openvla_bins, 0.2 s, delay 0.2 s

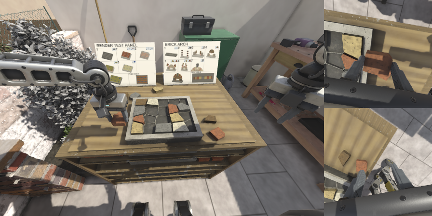R 372 22 374, 0 68 73, 73 50 -47, 58. L -186 45 459, 0 68 73, -100 -1 1, 58. Base. Head -2 47. Camera 497, 0 -68 -73

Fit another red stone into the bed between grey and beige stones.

128 128 128 128 128 128 135 147 130 130 128 169 173 112 128 128 128 128 128
